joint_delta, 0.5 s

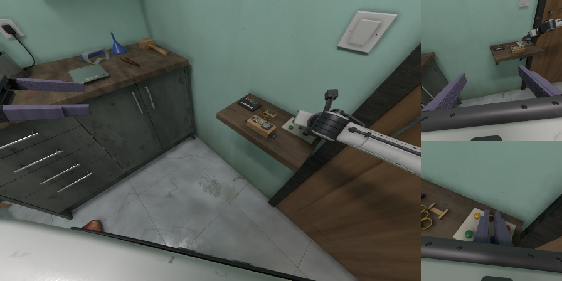R joints 70 48 -83 99 20 -70 -97, 663 -307 43, 78 -27 -56, -32 -95 0, 12. L joints -28 58 62 112 121 -75 140, 403 401 234, 67 -65 -36, -69 -72 4, 128. Torso joints 332. Camera 146 14 437, 64 12 -76, 18 -98 0

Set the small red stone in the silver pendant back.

R526457506564527487450497
